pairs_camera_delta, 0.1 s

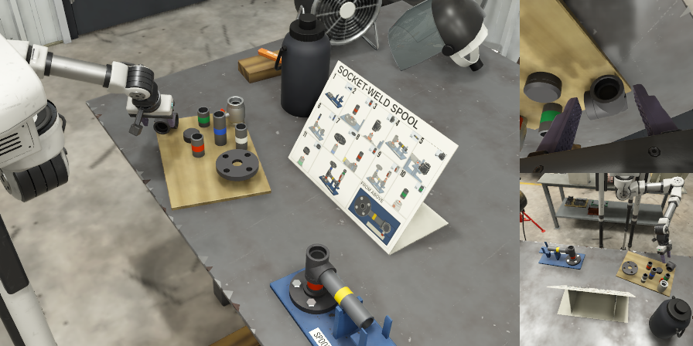R -271 -138 1643, 5 33 94, -100 -5 7, 61. Base. Camera 1045, -1 -75 -66

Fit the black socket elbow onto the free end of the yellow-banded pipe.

position x=+1 y=+6 z=+16 rotation rx=+0.0 ry=+0.1 rz=+0.0 | base forward=+0 left=+0 turn_left=+0.0
